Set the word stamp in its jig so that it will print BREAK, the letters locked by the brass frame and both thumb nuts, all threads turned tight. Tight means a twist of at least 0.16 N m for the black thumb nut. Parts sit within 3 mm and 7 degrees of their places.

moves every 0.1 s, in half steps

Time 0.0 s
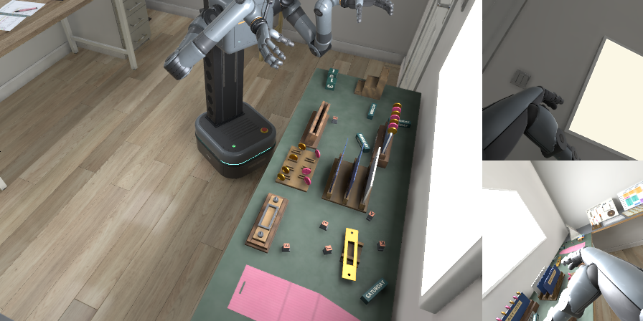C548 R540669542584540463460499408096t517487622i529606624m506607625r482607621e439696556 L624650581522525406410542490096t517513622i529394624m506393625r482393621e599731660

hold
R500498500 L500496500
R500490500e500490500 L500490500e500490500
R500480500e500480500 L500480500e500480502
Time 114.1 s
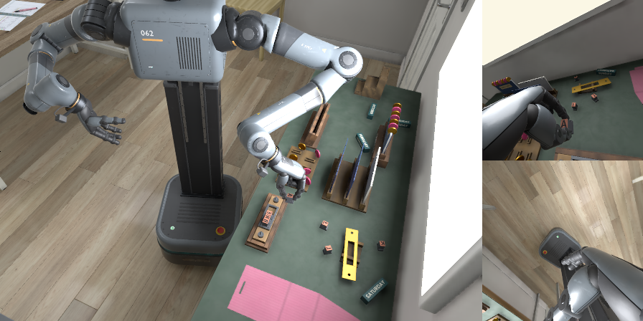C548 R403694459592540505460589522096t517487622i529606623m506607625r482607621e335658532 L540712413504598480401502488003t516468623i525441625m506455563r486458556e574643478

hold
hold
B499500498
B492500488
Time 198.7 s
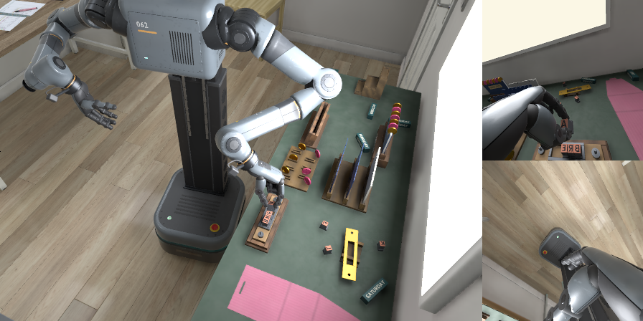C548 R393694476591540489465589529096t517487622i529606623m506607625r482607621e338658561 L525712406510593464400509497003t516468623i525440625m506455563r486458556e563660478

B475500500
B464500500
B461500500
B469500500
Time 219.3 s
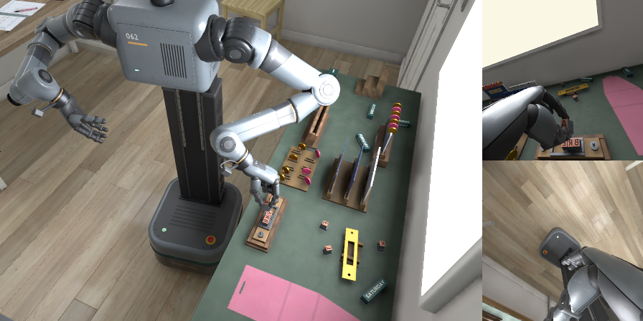C548 R389694459591540489465589529096t517487622i529606623m506607625r482607621e334658543 L520712406510594468401512502003t516468623i525440625m506455563r486458556e561662474

L481500498e499498486
L494500501
hold
hold
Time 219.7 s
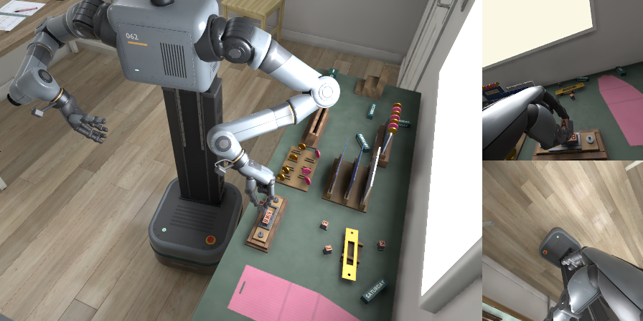C548 R389694459591540489465589528096t517487622i529606623m506607625r482607621e334658543 L517712406509594467401511505003t516468623i525440625m506455563r486458556e561662472

B500500501
B500500511
B500500529
L502500502 B500500547
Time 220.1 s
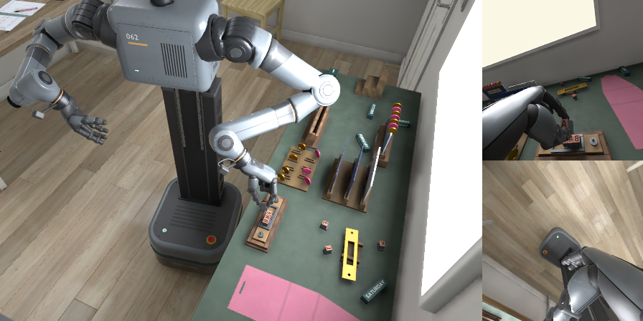C548 R391694457592540492464589527096t517487622i529606623m506607625r482607621e333658540 L521712408510594468401511501003t516468623i525440625m506455563r486458556e562662476

B500500553
R503500497 B500500547
B500500531
R498500500 B500500512
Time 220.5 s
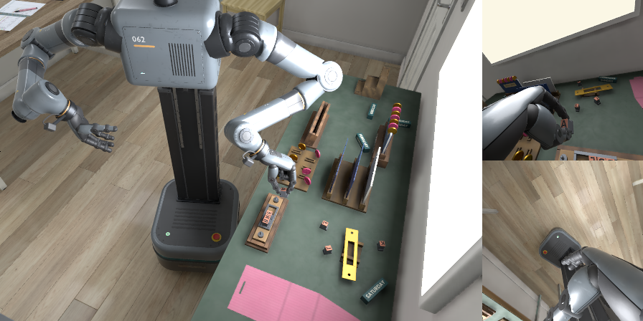C548 R400694449592540505460589522096t517487622i529606623m506607625r482607621e330658523 L535712420514594469401511487003t516468623i525440625m506455563r486458556e566661492

R497500503 L496498499
hold
hold
hold
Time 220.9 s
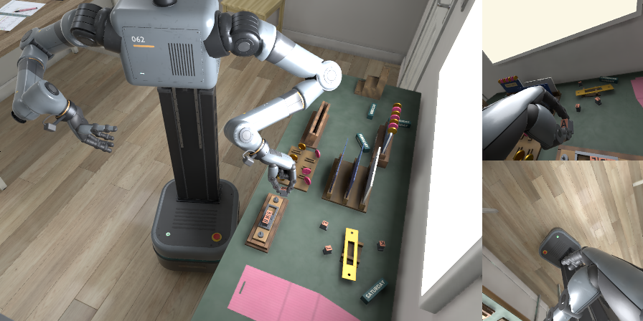C548 R399694450592540505460589522096t517487622i529606623m506607625r482607621e330658523 L534712419515594469401511488003t516468623i525440625m506455563r486458556e566662492

hold
hold
L500500500
L507498496500498500500
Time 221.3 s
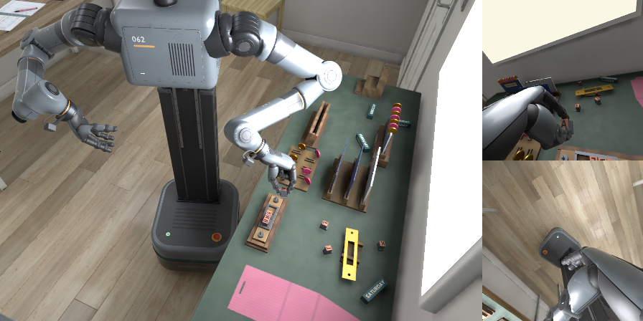C548 R399694450592540505460589522096t517487622i529606623m506607625r482607621e330658523 L534712419515594469401511488003t516468623i525440625m506455563r486458556e566662492

L515496493500496500500e496508509
L519500492500494500500e492514512
L519504492498494498500e492512510
L513502495e495506507
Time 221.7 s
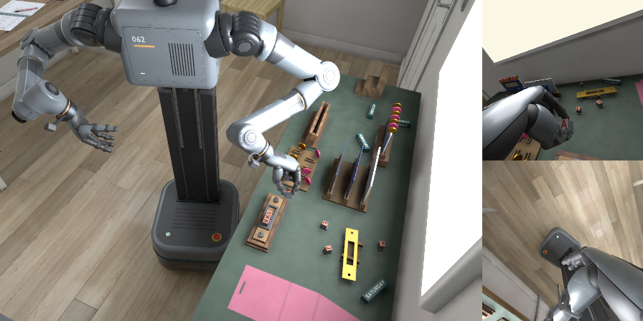C548 R399694450592540505460589522096t517487622i529606623m506607625r482607621e330658523 L538712417516594469402511484003t516468623i525440625m506455563r486458556e564664494

hold
hold
hold
B496500494
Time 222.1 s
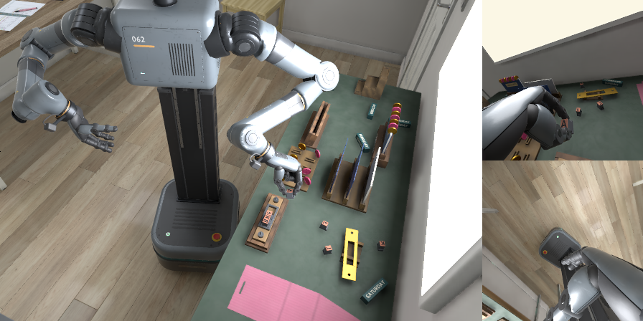C548 R399694450592540505460589522096t517487622i529606623m506607625r482607621e330658523 L539712417516594469402512484003t516468623i525440625m506455563r486458556e564664494

B486500480
L498498502 B474501461
R498498511 L497496507 B465502449
B465502449
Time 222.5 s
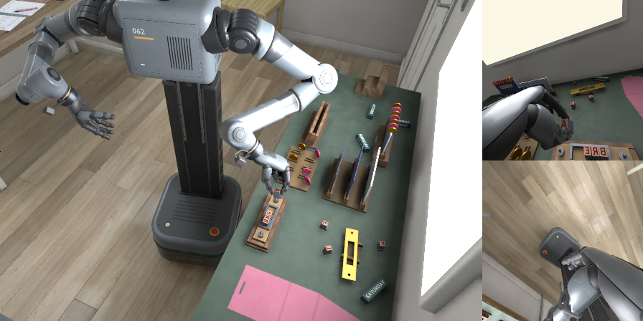C548 R393694468592540494463589527096t517487622i529606623m506607625r482607621e333658545 L527712419512594467401512496003t516468623i525440625m506455563r486458556e563664492

B472501462
B485500482
R503502485 L504506489
hold
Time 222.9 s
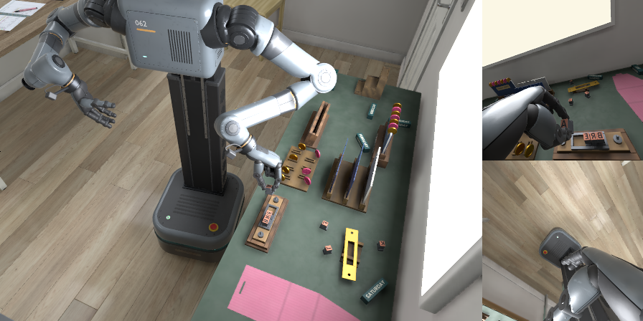C548 R392694477591540489465589528096t517487622i529606623m506607625r482607621e337658562 L524712420511594467401512501003t516468623i525440625m506455563r486458556e562664492

L499502496
hold
R500498508
hold
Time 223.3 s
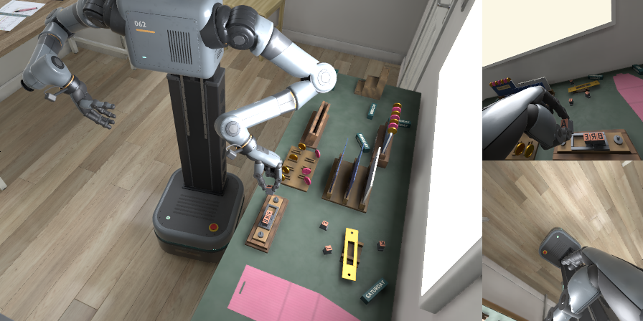C548 R392694477591540489464589528096t517487622i529606623m506607625r482607621e337658560 L524712421511594466401512500003t516468623i525440625m506455563r486458556e562664492

hold
hold
hold
L507496515502498500500e500504518
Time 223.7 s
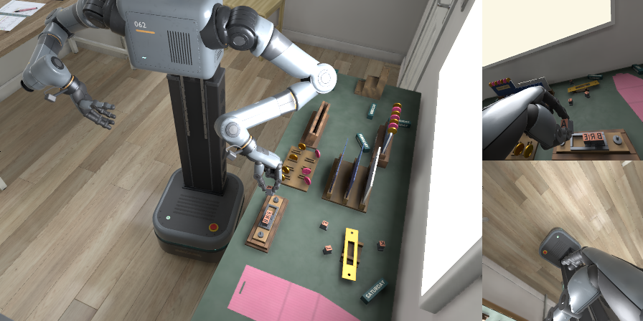C548 R392694476591540489465589528096t517487622i529606623m506607625r482607621e337658561 L524712421511594467401512500003t516468623i525440625m506455563r486458556e562664492

L515496527504498499500e497510540
L516500533504498499500e495512548
L515504531502496498500e496510544
L510502518e496506526
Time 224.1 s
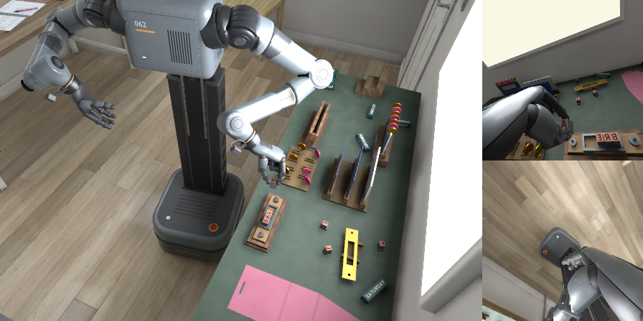C548 R392694476591540489465589528096t517487622i529606623m506607625r482607621e337658561 L527712427512594469401512499003t516468623i525440625m506455563r486458556e561666501

Le498504509
hold
hold
B501500500
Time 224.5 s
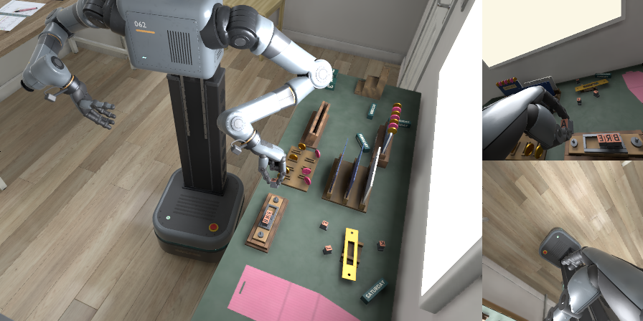C548 R392694476591540489465589528096t517487622i529606623m506607625r482607621e337658561 L527712427513594469401513498003t516468623i525440625m506455563r486458556e561667502

B510500500
B525500501
B536500501
B538500501
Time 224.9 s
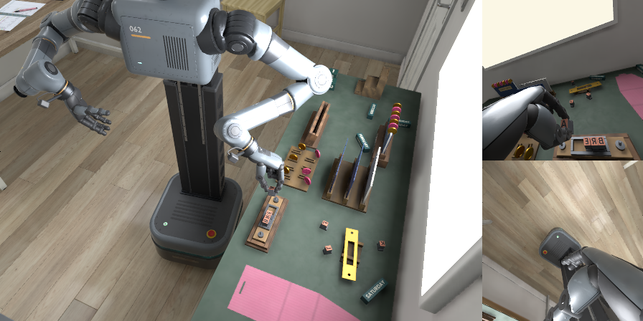C548 R389694465591540489465589528096t517487622i529606623m506607625r482607621e335658552 L524712416512594469401513499003t516468623i525440625m506455563r486458556e559667493

B531500501
B515500501
hold
hold
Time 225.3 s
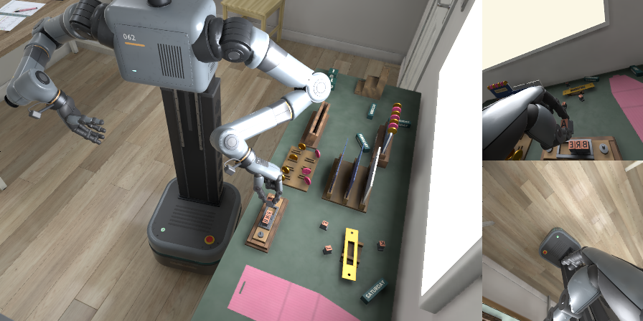C548 R388694459591540490464589528096t517487622i529606623m506607625r482607621e333658543 L524712410513594469401513498003t516468623i525440625m506455563r486458556e557667485

hold
hold
hold
hold
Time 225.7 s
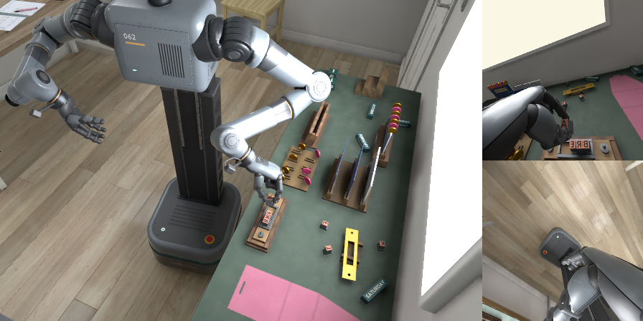C548 R388694459591540489465589529096t517487622i529606623m506607625r482607621e333658544 L523712410513594469401513498003t516468623i525440625m506455563r486458556e557667486

hold
hold
hold
L491500506502504500500e495508513
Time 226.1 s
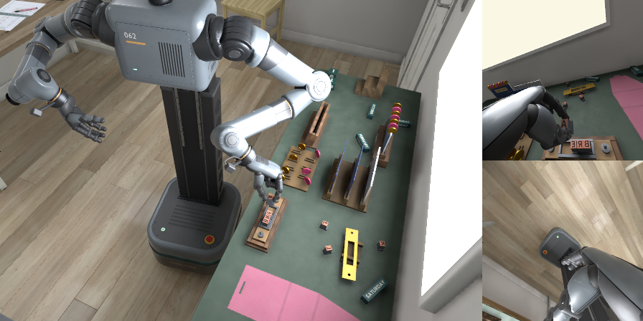C548 R388694460591540489464589528096t517487622i529606623m506607625r482607621e333658544 L523712411513594469401513499003t516468623i525440625m506455563r486458556e557667485

L484498518502508500500e489514525
L481498525502510500500e486516530
L481502525500510498500e486514530
L489504515e492508518
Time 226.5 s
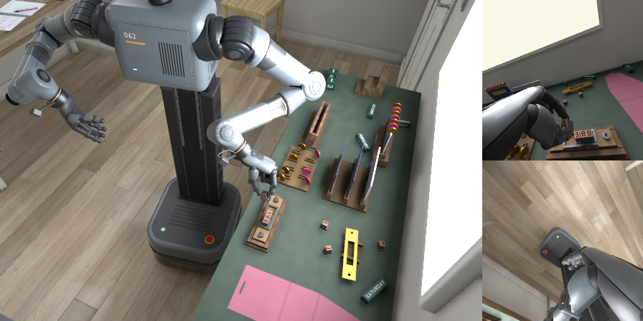C548 R388694460591540489465589528096t517487622i529606623m506607625r482607621e333658544 L519712416511594469401513506003t516468623i525440625m506455563r486458556e554670491

L497502505
hold
hold
B501500501
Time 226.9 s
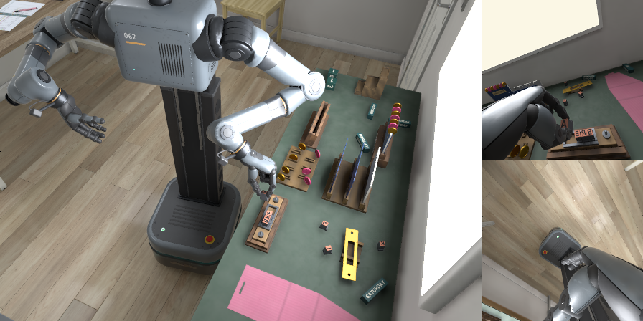C548 R388694459591540489465589528096t517487622i529606623m506607625r482607621e333658544 L519712416511594469401514506003t516468623i525440625m506455563r486458556e554670492

B508500511
B520501529
B530501547
R501502487 L502504491 B535502553
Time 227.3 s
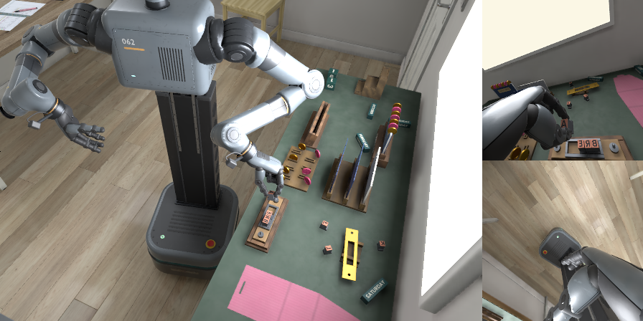C548 R391694445592540498462589525096t517487622i529606623m506607625r482607621e329658528 L526712414514594470401514496003t516468623i525440625m506455563r486458556e554670493

B532502547
B522501532
L499498506 B509500511
hold
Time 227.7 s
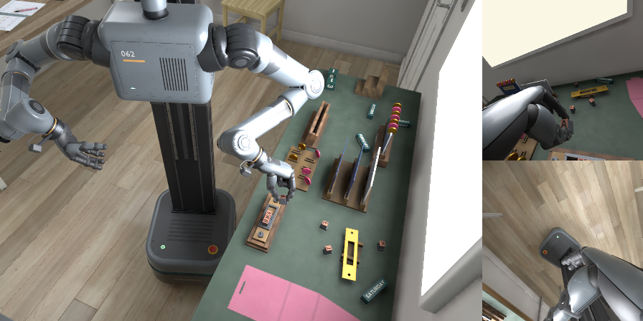C548 R396694432592540506460589522096t517487622i529606623m506607625r482607621e326658505 L533712412516594472402513488003t516468623i525440625m506455563r486458556e553670495

R496498509
hold
hold
hold
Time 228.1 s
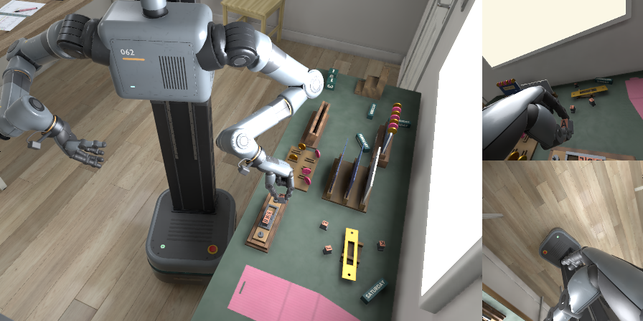C548 R395694433592540505460589522096t517487622i529606623m506607625r482607621e327658507 L532712412516594471402514489003t516468623i525440625m506455563r486458556e553670494

hold
Lt505484495
hold
hold
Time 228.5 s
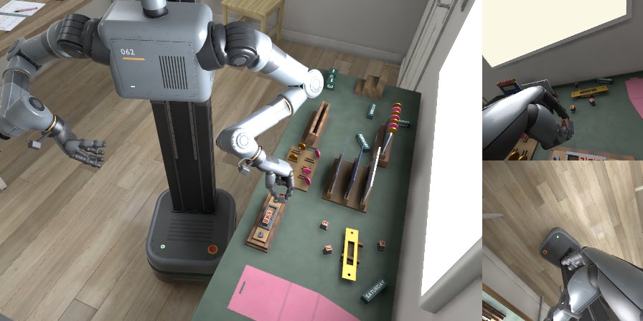C548 R395694433592540505460589522096t517487622i529606623m506607625r482607621e327658506 L532712413516594471402514488003t517468624i525440625m506455563r486458556e553670494

L508498500502498502500
L515498505502496502500e489506515
L516500507500494500500e484510520
L516502507498494498500e486508518
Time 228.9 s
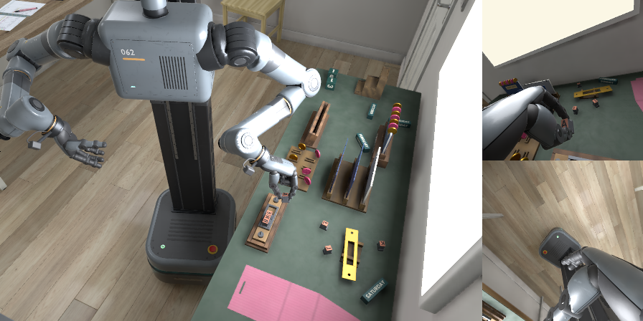C548 R395694433592540505460589522096t517487622i529606623m506607625r482607621e327658506 L535712414517595472402513485003t518468624i525440625m506455563r486458556e551671497

L509502504500496498500
L504500501
hold
hold
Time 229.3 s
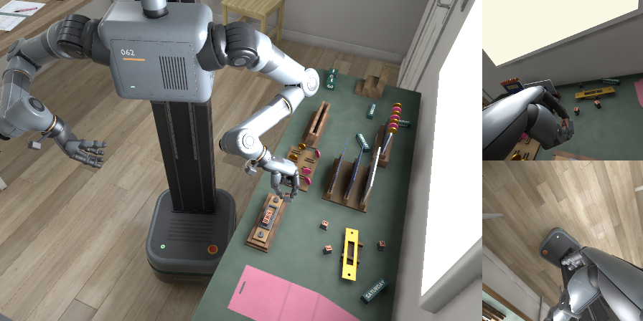C548 R395694433592540505460589522096t517487622i529606623m506607625r482607621e327658506 L536712414518595473402514484003t518468624i525440625m506455563r486458556e551672498

B499500498
B492500488
Lt503484495 B480501471
L499498504 B470501454
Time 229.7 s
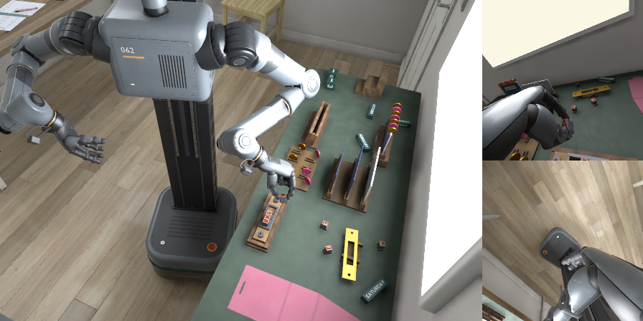C548 R392694440592540501461589525096t517487622i529606623m506607625r482607621e327658515 L532712413516595472401514490003t517468624i525440625m506455563r486458556e551672498

L498496509 B465502448
R498498509 B468502453
B478501468
R502502491 B491500489
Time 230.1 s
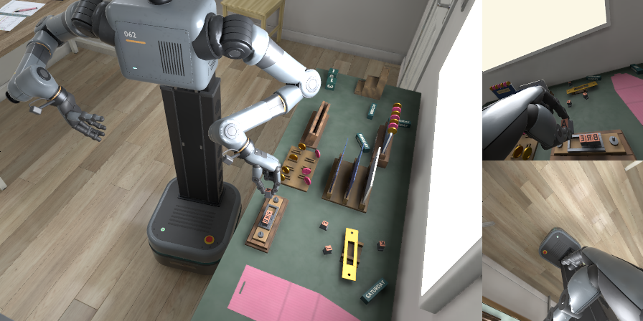C548 R387693462591540488465589528096t517487622i529606623m506607625r482607621e333658544 L522711417513594469401514502003t517468624i525440625m506455563r486458556e552672496

R503502485 L502506489
hold
hold
hold
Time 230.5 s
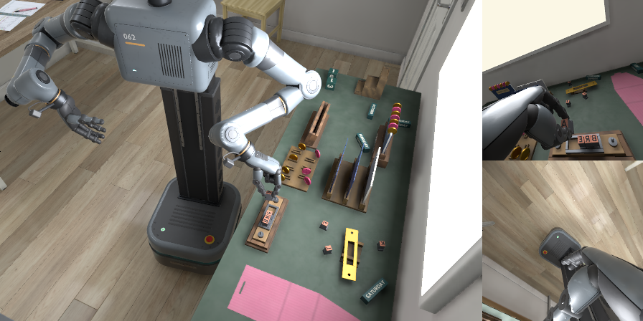C548 R388694459591540489465589529096t517487622i529606623m506607625r482607621e333658544 L523712416513595470401514501003t517468624i525440625m506455563r486458556e552672496

hold
hold
hold
L492498502502504500500
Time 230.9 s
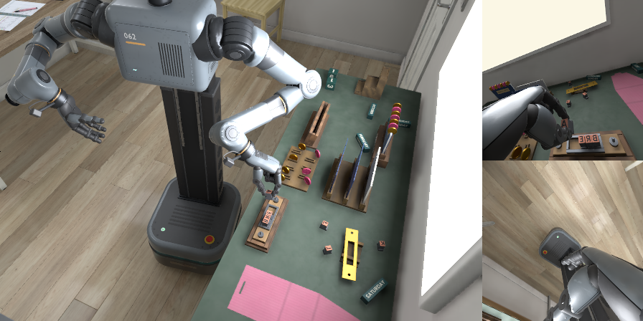C548 R388694459591540489464589529096t517487622i529606623m506607625r482607621e333658544 L523712416513595470401514502003t517468624i525440625m506455563r486458556e552672496

L484496510502506500500e492508510
L482498512500508500500e487510515
L482502510498508500500t502484495e491506514
L489504505e495504507
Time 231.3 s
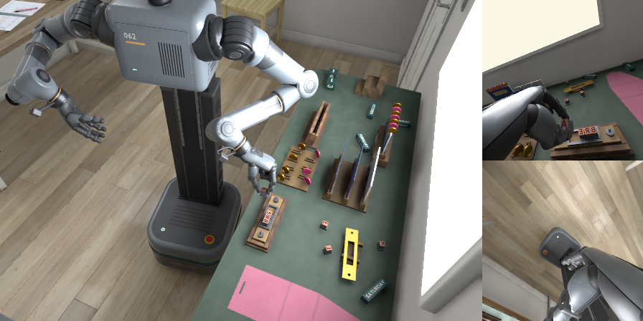C548 R388694460591540489465589528096t517487622i529606623m506607625r482607621e333658544 L519712418511595469401514507003t517468623i525440625m506455563r486458556e550673499

L496502501e497502503
hold
L500500502
B501500502
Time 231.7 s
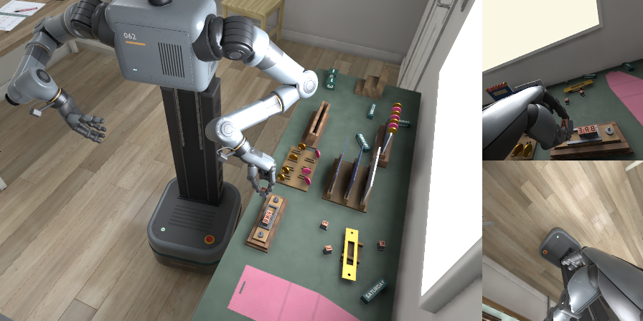C548 R388694459591540489465589528096t517487622i529606623m506607625r482607621e333658544 L518712419511594469401514507003t516468623i525440625m506455563r486458556e550673499

B508500512
B520501529
B531501546
B535502552
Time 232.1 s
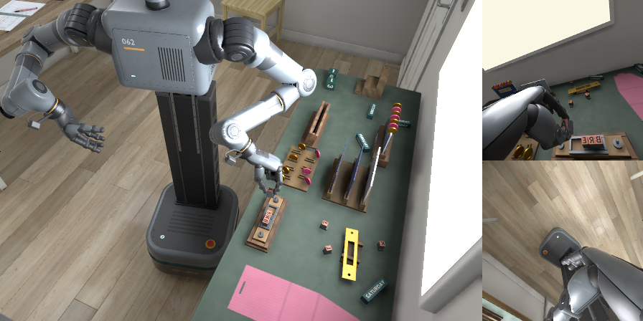C548 R391693445592540498462589525096t517487622i529606623m506607625r482607621e329658528 L525712417514594470401514498003t516468623i525441625m506455563r486458556e549673500

R502502491 L503502493 B532502547
B523501532
B509500510
R499496513 L498496509
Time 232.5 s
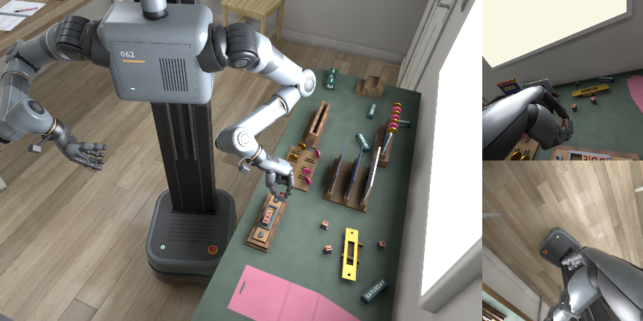C548 R396694431592540506460589522096t517487622i529606623m506607625r482607621e326658505 L532712415516595472401514489003t516468623i525440625m506455563r486458556e548673501

L495496507500500498500
hold
hold
hold
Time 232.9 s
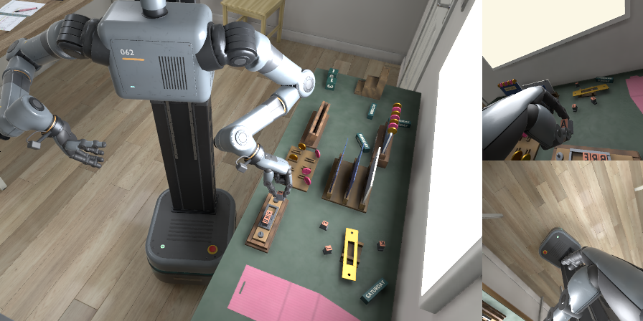C548 R395694433592540505460589522096t517487622i529606623m506607625r482607621e326658506 L531712415517595472402514490003t516468623i525441625m506455563r486458556e548673500

R500500500
hold
hold
hold
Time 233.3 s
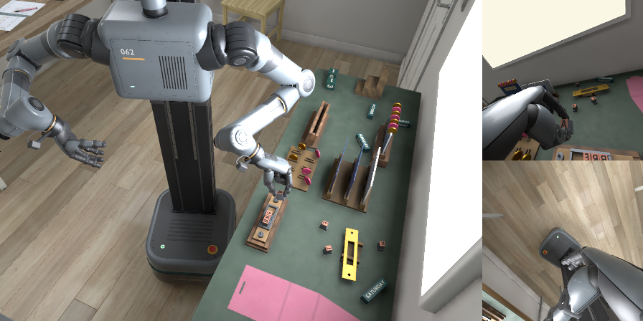C548 R395694433592540505460589522096t517487622i529606623m506607625r482607621e326658506 L531712415517594472402514490003t516468623i525441625m506455563r486458556e548673500

L492500494502502502500t505484495
L483498488507506505500e484522491
L471496480510512506500e466538487
L461498474510516508500e457544483
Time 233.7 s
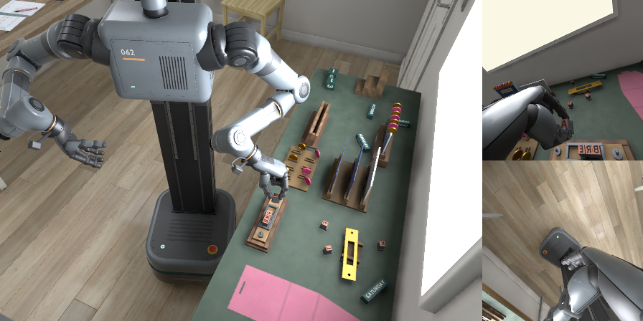C548 R395694433592540505460589522096t517487622i529606623m506607625r482607621e326658506 L526712412512596476401511497003t517468624i525440625m506455563r486458556e544678498

L466500477508514506500e463536484
L478502485505508505500e475522489
L490502492503504503500e488510494
L498500498
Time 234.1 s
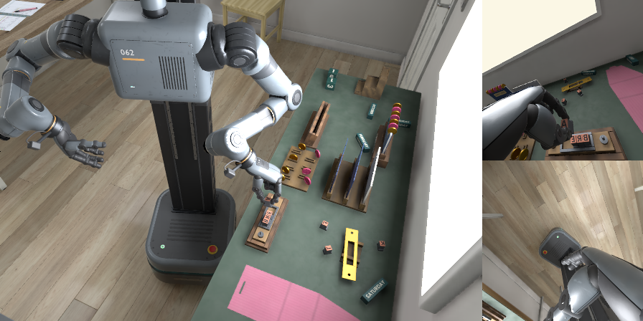C548 R395694433592540505460589522096t517487622i529606623m506607625r482607621e326658506 L522712409507598479400508503003t517468624i525440625m506455563r486458556e538684495

hold
hold
B500500501
B500500511
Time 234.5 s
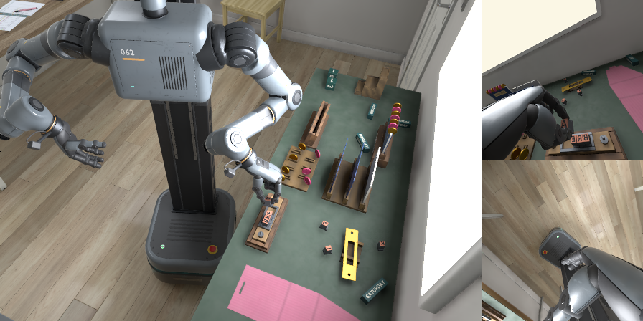C548 R395694433592540506460589522096t517487622i529606623m506607625r482607621e326658506 L522712409507598479400508503003t517468624i525440625m506455563r486458556e538684495

B500500528
R502500500 B500500546
L502502502 B500500553
B500500547
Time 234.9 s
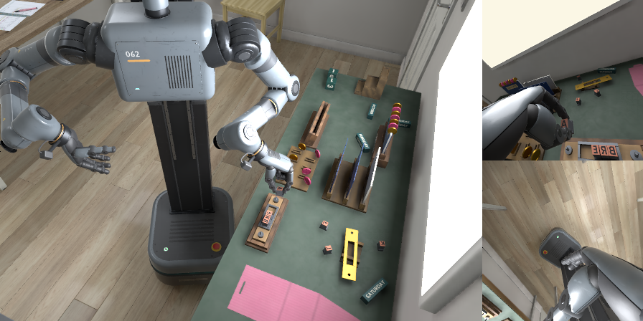C548 R404694427590540518458589516096t517487622i529606623m506607625r482607621e326658492 L533712421510598480401508489003t517468624i525440625m506455563r486458556e538684507

B500500531
hold
R496500501 L498498498
L498498498
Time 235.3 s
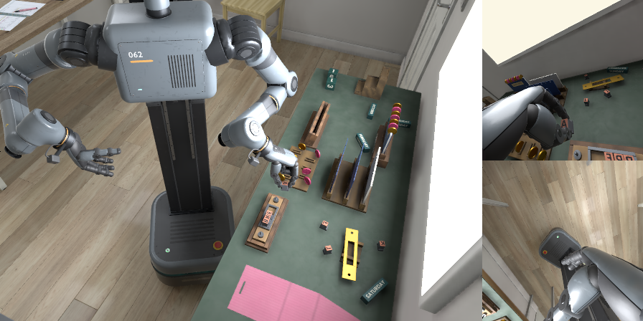C548 R406694425589540521457589515096t517487622i529606623m506607625r482607621e326658486 L535712424511597481401508486003t517468624i525440625m506455563r486458556e537684512

hold
hold
hold
hold
hold
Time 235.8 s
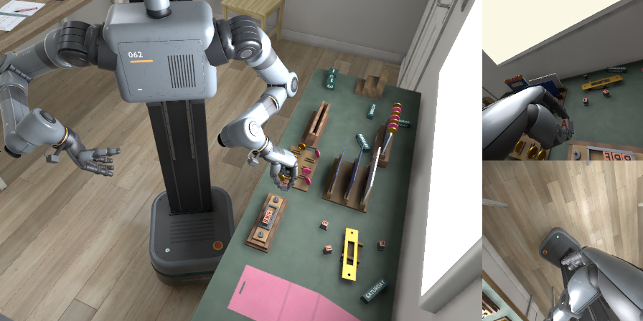C548 R406694425589540521457589515096t517487622i529606623m506607625r482607621e326658486 L535712424511598481401508486003t517468624i525440625m506455563r486458556e537684512

L502498508493498495500t503484495e488498521
L506498517486496491500e474494541
L507500523487496489500e475492545
L507502523492496492500e481490535
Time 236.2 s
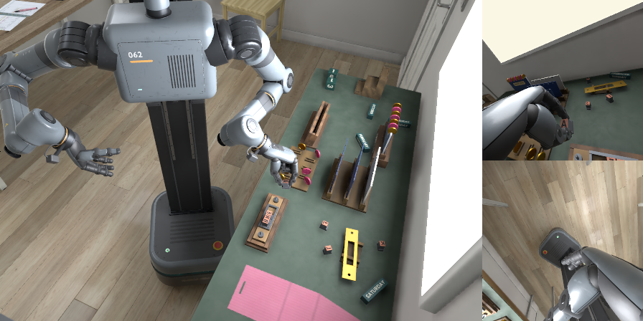C548 R406694425589540521457589515096t517487622i529606623m506607625r482607621e326658486 L536712427516595474402512483003t517468623i525440625m506455563r486458556e533683518

L505502513497498495500e490494521
hold
hold
hold
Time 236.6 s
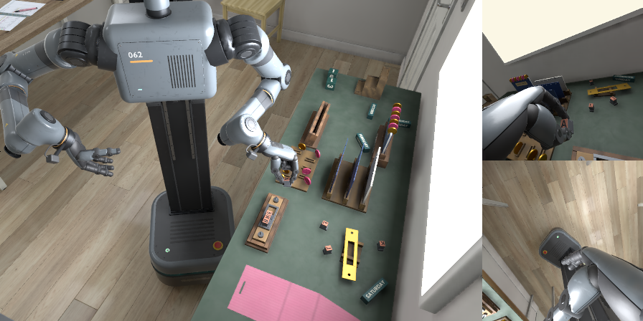C548 R406694425589540521457589515096t517487622i529606623m506607625r482607621e326658486 L537712428519594473403514482003t517468623i525440625m506455563r486458556e532682521

B500500498
B500500488
L500500500 B500500471
R498500500 B500500454
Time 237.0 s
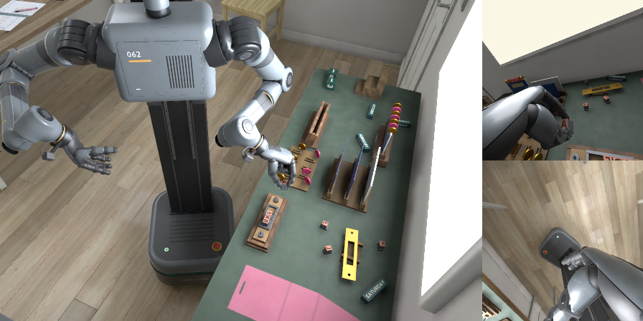C548 R403694428590540516458589517096t517487622i529606623m506607625r482607621e326658490 L533712423517594472402514488003t517468623i525440625m506455563r486458556e532682518

L498500498 B500500448
B500500453
B500500469
B500500488
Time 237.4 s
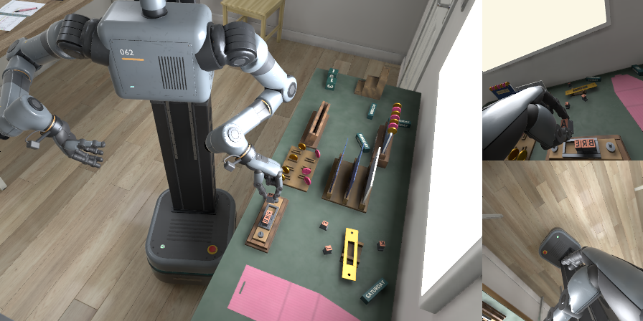C548 R394694433592540504460589522096t517487622i529606623m506607625r482607621e326658507 L523712413514594470401514500003t517468623i525440625m506455563r486458556e535682505

R504500499 L504500501
hold
hold
hold
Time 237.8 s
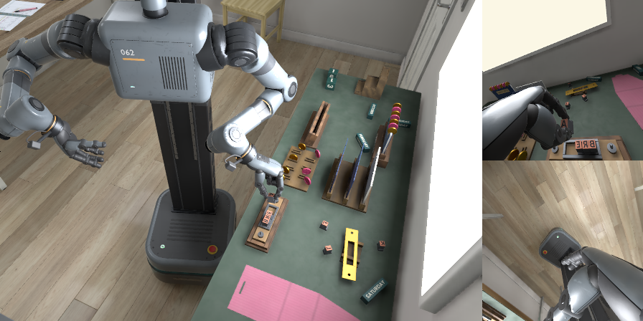C548 R395694433592540505460589522096t517487622i529606623m506607625r482607621e326658507 L524712413514594470401514499003t517468623i525440625m506455563r486458556e535682505

hold
hold
L500498500
L492492500502504502500e486508503
L478486501504508501500e471516507
